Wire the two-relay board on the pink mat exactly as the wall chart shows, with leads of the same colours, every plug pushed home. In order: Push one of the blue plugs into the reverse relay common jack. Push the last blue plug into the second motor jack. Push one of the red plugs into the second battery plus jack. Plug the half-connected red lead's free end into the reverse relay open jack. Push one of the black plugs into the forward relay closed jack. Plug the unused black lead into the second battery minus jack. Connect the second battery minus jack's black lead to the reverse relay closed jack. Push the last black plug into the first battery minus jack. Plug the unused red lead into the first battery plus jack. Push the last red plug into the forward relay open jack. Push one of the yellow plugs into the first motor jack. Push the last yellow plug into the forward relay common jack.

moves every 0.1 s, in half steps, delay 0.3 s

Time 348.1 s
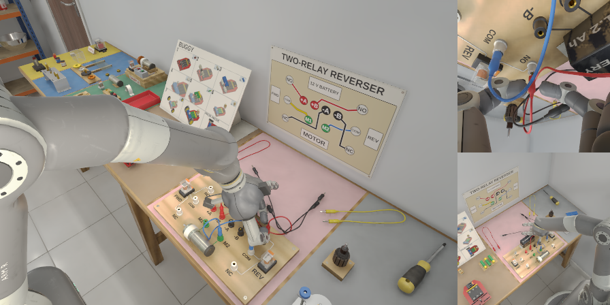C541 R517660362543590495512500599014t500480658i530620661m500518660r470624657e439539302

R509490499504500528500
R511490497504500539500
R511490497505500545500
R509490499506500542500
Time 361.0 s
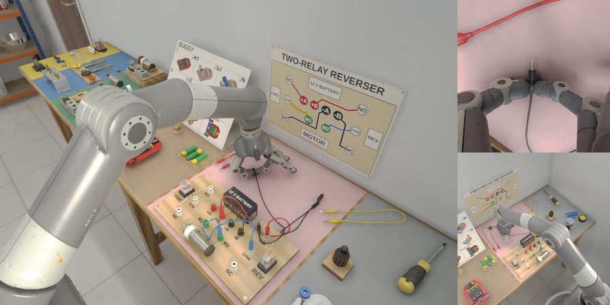C541 R515674424510599502598490519002t500484657i530617663m500509659r470619662e451568350

R498448508501500503500t500504498i500496503r500493505
R493446515503500505500t500505498i500496503m500493496r500492505
R488450524504498508500i500497502m500492496r500492505
R485452533508498509500r500494504
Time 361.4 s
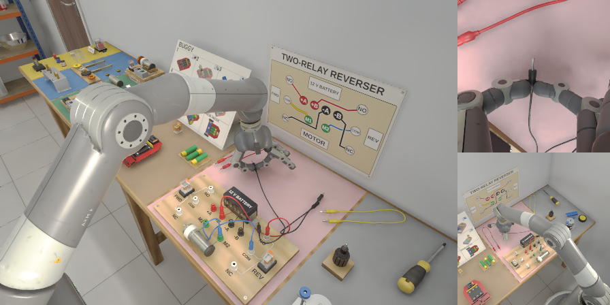C541 R515663425509600503598491519001t500484657i530612668m500509660r470609669e449565349

R484454537509500511500i500498501r500494503
R484454537509500511500
R483456534510500509500
R483456528512500508500r500496501
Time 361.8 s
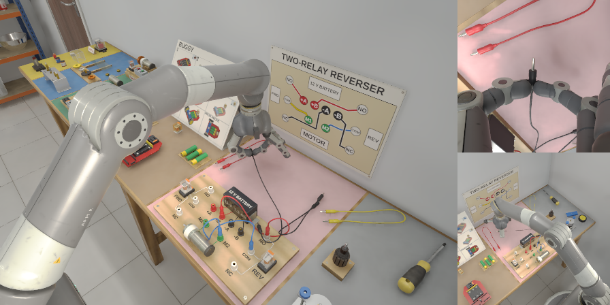C541 R512654431503600508598495520001t500485658i530606671m500509660r470602673e450566349

R483452522515500507500
R484450518517500505500r500496502
R484450516517500505500
R483450515516500503500
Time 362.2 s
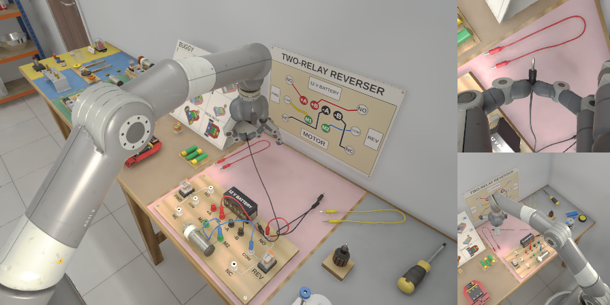C541 R508644438497599517598500520001t500485658i530603673m500509660r470596675e450565348

R484452516516500503500
R485454514515500505500
R489454513513500504500
R493456510514500502500
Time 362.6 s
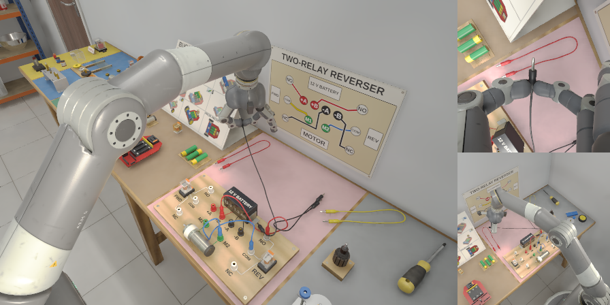C541 R504633442494596529598500520001t500485658i530603673m500509660r470594677e449560343

R494458511512500502500
R498458508511500504500
R497460510511500504500
R497458510510500501500
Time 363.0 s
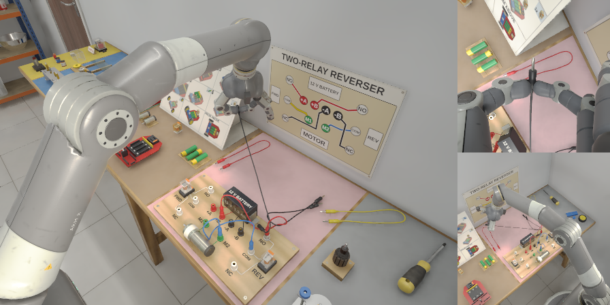C541 R502623444493592538598500520001t500485658i530603673m500509660r470594677e448557339

R497458510510500501500
R497460510511500504500
R494460511511500504500
R494466511508500500500
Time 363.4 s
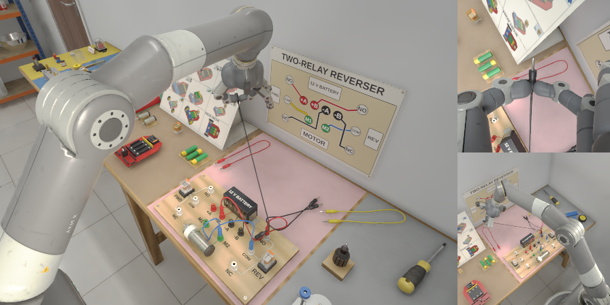C541 R502614446491589545598500520001t500485658i530603673m500509660r470594677e447555337

R495476509506500502500
R499488504
R499494502502500501500
hold
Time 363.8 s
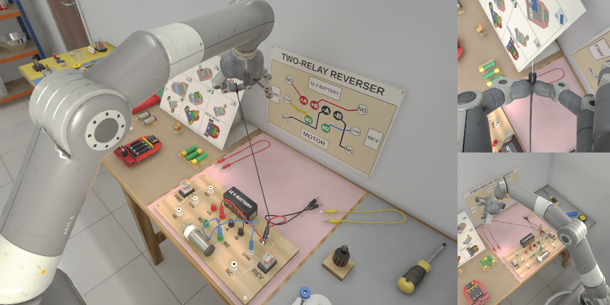C541 R501607448490586551598500520001t500485658i530603673m500509660r470594677e447554335

hold
hold
R502506492496500499500
R507516483490500497500
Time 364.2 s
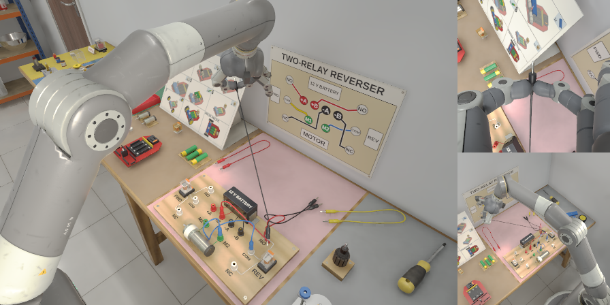C541 R501606448490585551598500520001t500485658i530603673m500509660r470594677e447554335

R514528469484500497500
R520540456478500495500
R524546449476500497500
R523548448474500496500
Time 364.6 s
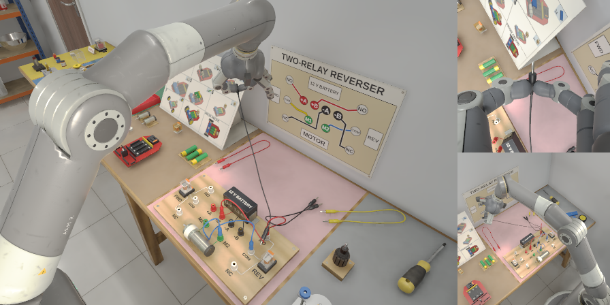C541 R502610444491588546598500520001t500485658i530603673m500509660r470594677e447554336

R523550448473500494500
R523548448473498494500
R523548446474500496500
R525548447474500496500
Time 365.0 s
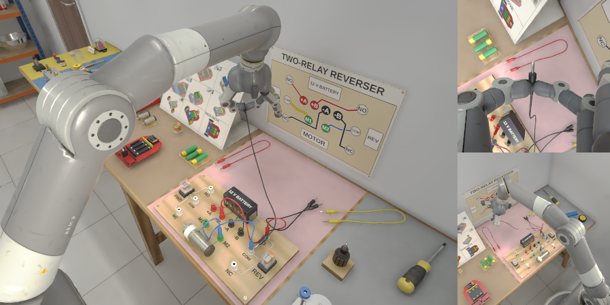C541 R508620433494596529598500519001t500485658i530603673m500509660r470594677e448555337

R522546450475500494500
R519544454477500495500
R515532465480500496500
R512520476486500498500
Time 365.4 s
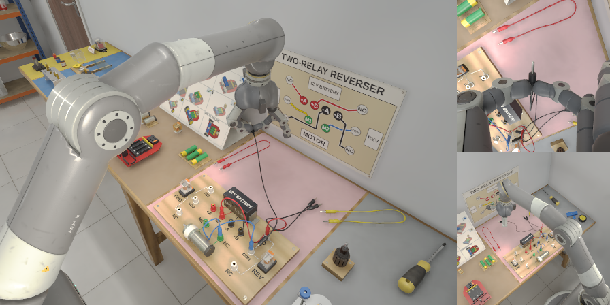C541 R513631421498599510598500520001t500485658i530603673m500509660r470594677e449558340

R504510489
hold
hold
hold
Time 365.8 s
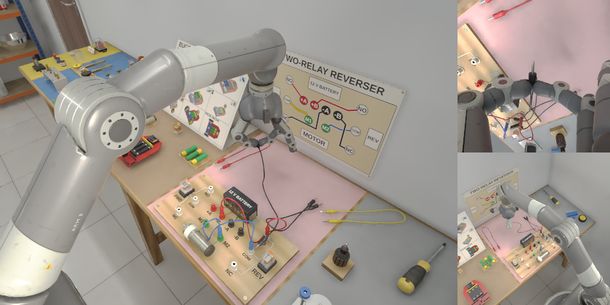C541 R515636415500600500598500520001t500485658i530603673m500509660r470594677e450560342

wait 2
R507488492504502499500
R514476481510506501500
R526456464520510504500
R536440453526512504500
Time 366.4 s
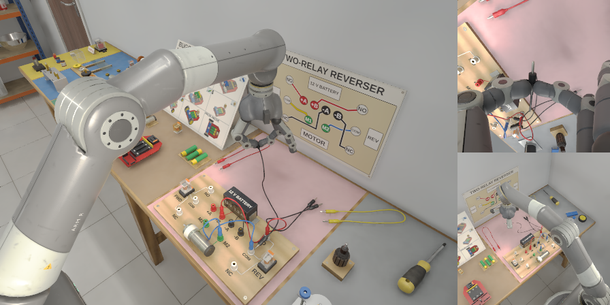C541 R516635415500600501598500519001t500485658i530603673m500509660r470594677e449559341

R541430444530514503500
R539428443530516503500
R541428444530516503500
R540428446531516501500
